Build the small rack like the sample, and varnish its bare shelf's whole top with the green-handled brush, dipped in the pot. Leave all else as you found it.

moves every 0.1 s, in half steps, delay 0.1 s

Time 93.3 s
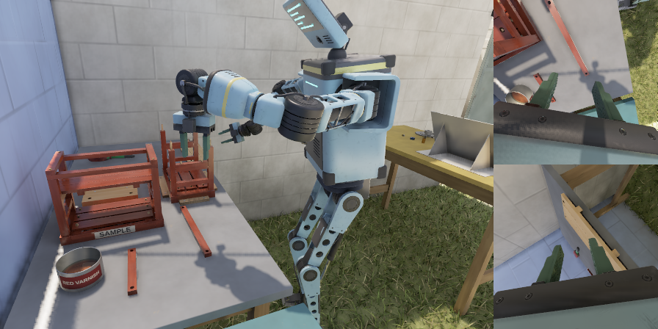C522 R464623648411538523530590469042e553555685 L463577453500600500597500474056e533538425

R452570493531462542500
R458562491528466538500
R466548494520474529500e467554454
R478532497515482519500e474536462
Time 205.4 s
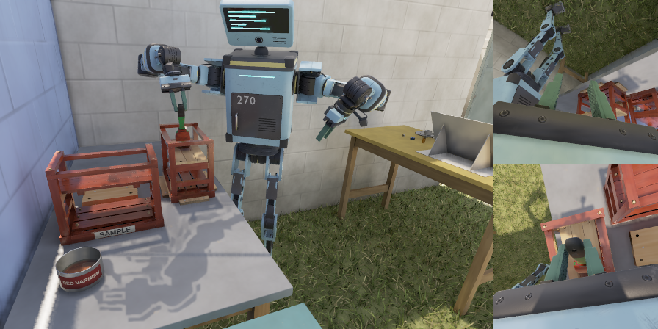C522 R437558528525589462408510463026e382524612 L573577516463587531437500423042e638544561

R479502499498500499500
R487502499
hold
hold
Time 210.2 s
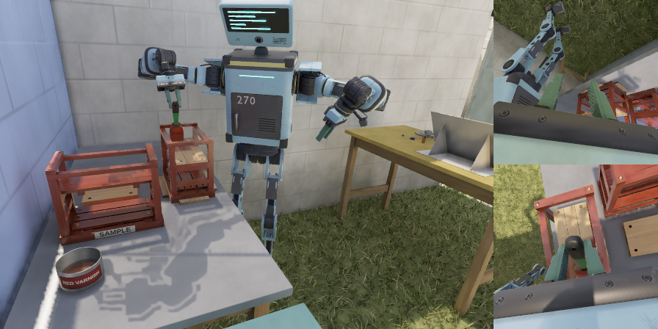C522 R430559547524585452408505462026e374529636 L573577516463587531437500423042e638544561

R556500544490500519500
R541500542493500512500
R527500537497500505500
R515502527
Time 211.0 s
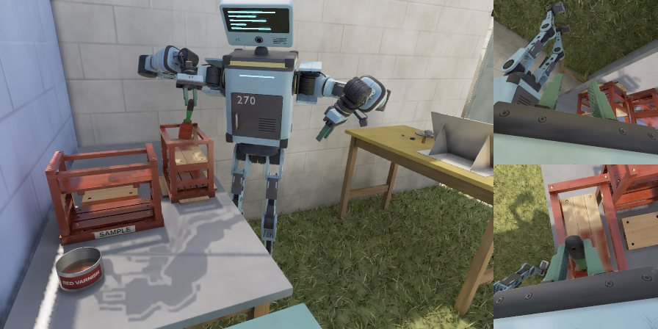C522 R442559560512584447408490462026e374526635 L573577516463587531437500423042e638544561

R444504480507500480500
R432504475507500476500
R435500477503500479500
R448500480501500487500
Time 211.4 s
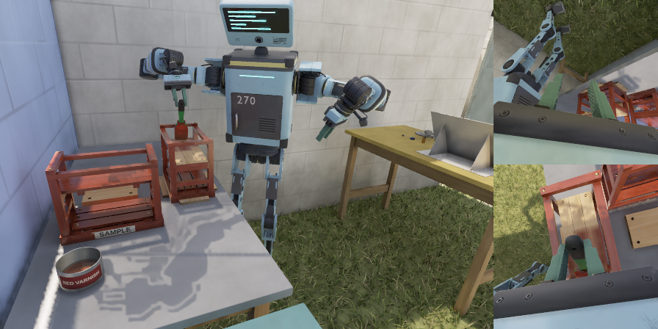C522 R431559556525584452407506463026e373530643 L573577516463587531437500423042e638544561

R466500486501500494500
R480500493
R488500495
R493500498
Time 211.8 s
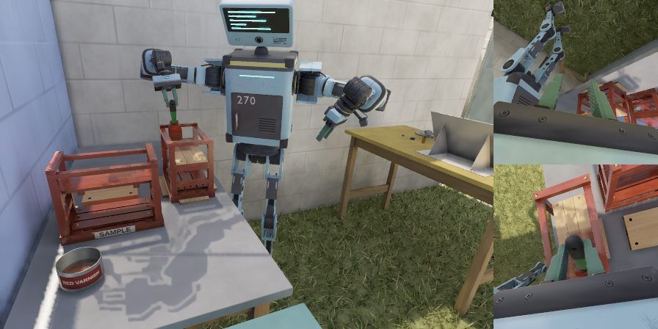C522 R424559554529583452408511463026e373531646 L573577516463587531437500423042e638544561

R500500498498500500500
R514494499495500505500
R528488497494500510500
R534480494495500512500
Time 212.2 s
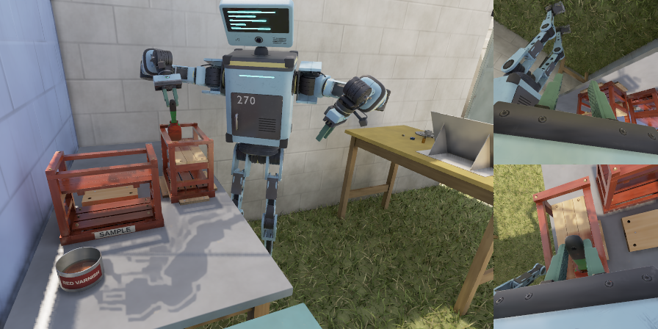C522 R425558553527582450408507462026e373531646 L573577516463587531437500423042e638544561

R535474490496500511500e506476464
R532458480e508468455
R530442470
R529436464
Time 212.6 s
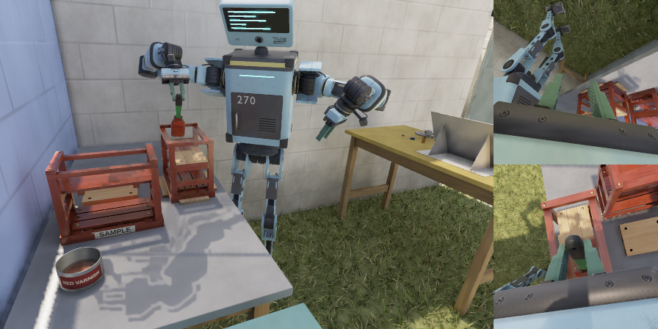C522 R432551550522583448407501462026e374526639 L573577516463587531437500423042e638544561

R528430462
R524446472
R516464482
R508480490
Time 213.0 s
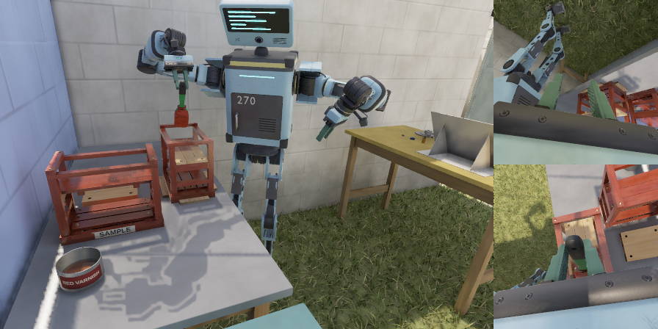C522 R438538543521583449407501462026e377520627 L573577516463587531437500423042e638544561

hold
hold
hold
R500500500
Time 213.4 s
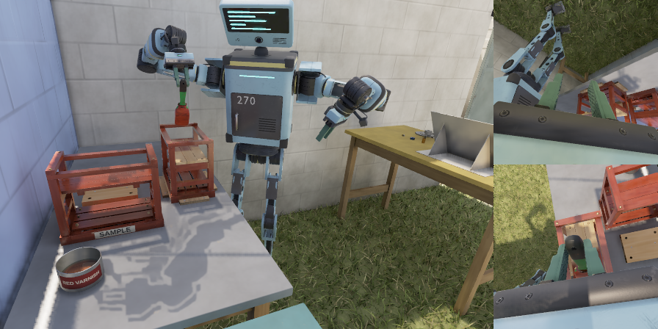C522 R438537542521583448407501462026e378518625 L573577516463587531437500423042e638544561

hold
R493494496498504500500
R478482487492510500500
R454476472484522500500
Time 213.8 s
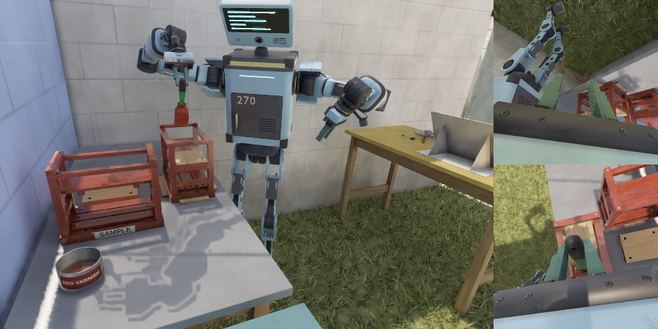C522 R437536542520582447407500464026e378518625 L573577516463587531437500423042e638544561

R431480459475534500500
R416484448471542499500e490510527
R409484446468546497500e493508522
R409482448468546497500
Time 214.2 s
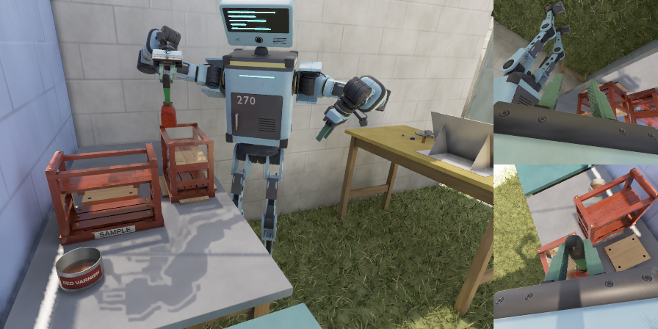C522 R422531532505570429401497490026e377520629 L573577516463587531437500423042e638544561

R415486453471542499500
R431488461475534500500
R450490473482526500500
R470494485487516499500
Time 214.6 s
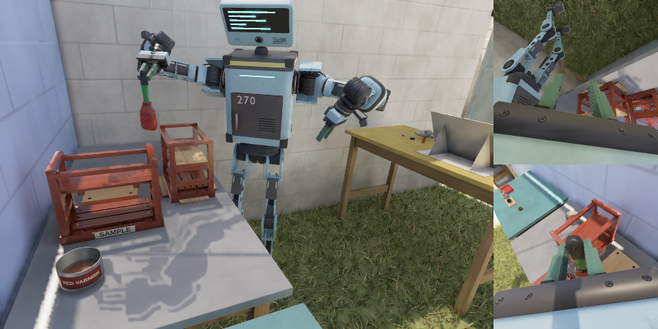C522 R406528522484555418402499519026e376522631 L573577516463587531437500423042e638544561

R488496493
hold
hold
hold
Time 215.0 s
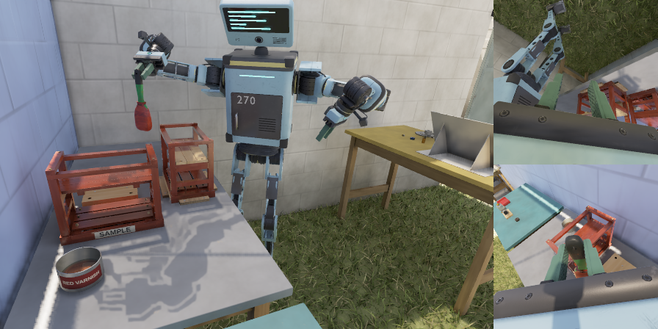C522 R403528521480551417403500523026e376523630 L573577516463587531437500423042e638544561

B502501500
B510504500
B520509500
B531514499
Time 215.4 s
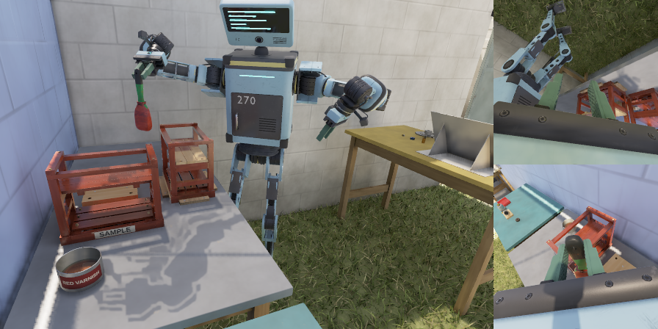C522 R403527519480551416403500523026e376523629 L573577515463588530437500423042e638544559

B540519499
B548522499
B554525499
B558526498
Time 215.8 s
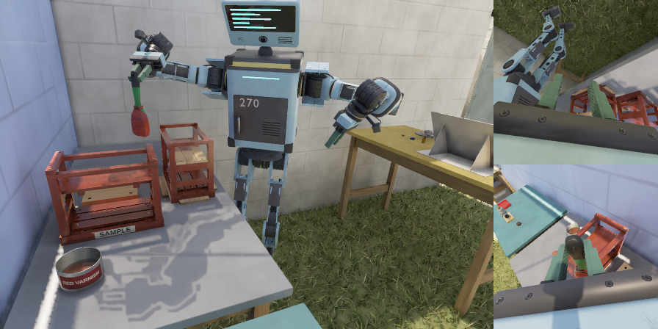C522 R407528499480551417403500523026e380523611 L577577494463588531436500423042e641544541

B559527498
B559527499
B557526499
B554525499
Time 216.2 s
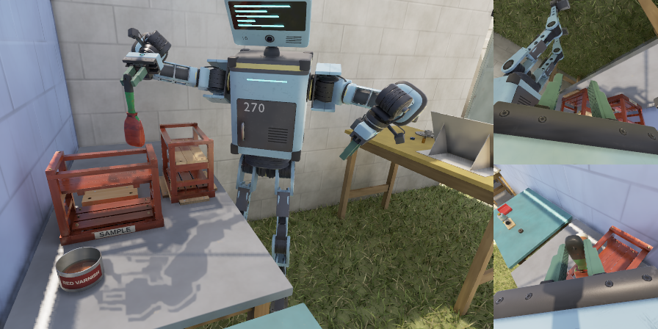C522 R412528471480552417403500524026e385523584 L582577465463587531436500423042e646544513

B547522499
B539518499
B531514499
B522510500
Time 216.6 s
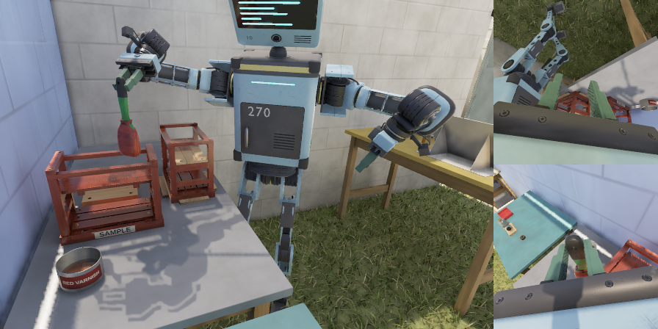C522 R416528450479552417403500524026e389523562 L585577443463587532436500423042e650544490

B511505500
hold
hold
hold
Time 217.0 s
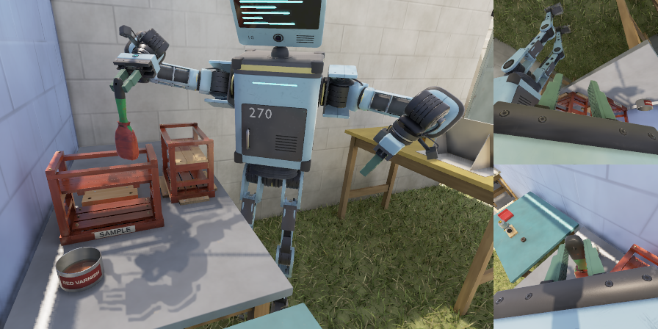C522 R416528445479552417403500524026e391523555 L586577439463587531436500423042e651544483

hold
hold
R491518482500510500500 B500500500
R479536466500522500500
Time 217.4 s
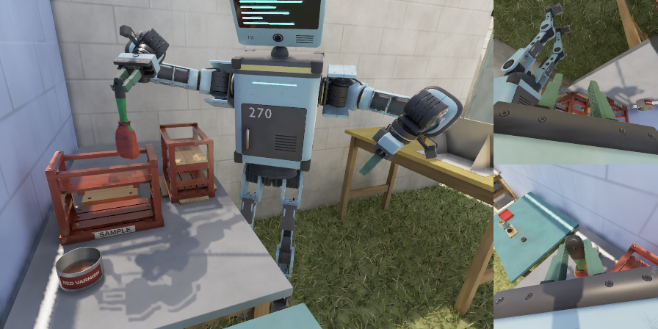C522 R416528446479551417403500524026e391523556 L586577439463587531436500423042e651544483

R470556448500532500500
R465566435500538500500
R462574429500542500500
R462574429500544500500
